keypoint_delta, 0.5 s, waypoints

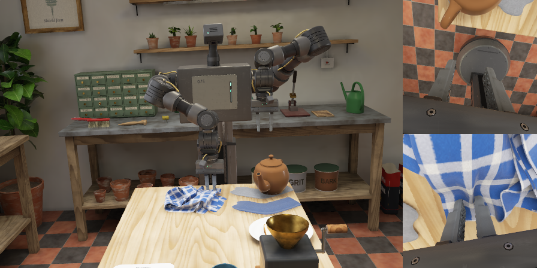R 9 626 1592, 0 100 0, -100 0 9, 15. L 244 408 1701, 0 100 0, -99 0 10, 39. Camera 1501, -1 24 97, 100 5 0

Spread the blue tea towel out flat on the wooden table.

R500505500494501500506501499 L500500499
